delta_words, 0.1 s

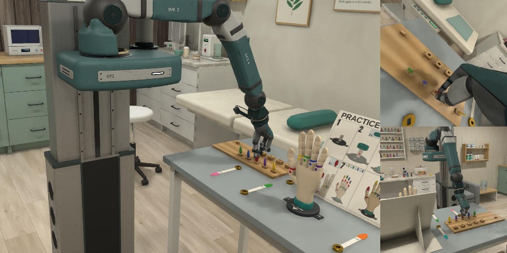R 284 538 1348, -21 97 -15, 81 26 52, 0, tips 15 37 124, 16 53 126, 6 44 73. Base. Camera 587, 1 31 95, 100 -5 0

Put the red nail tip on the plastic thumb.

R right 0 tipaway 0 open 1t500503499i500495499m500500497 B500500500
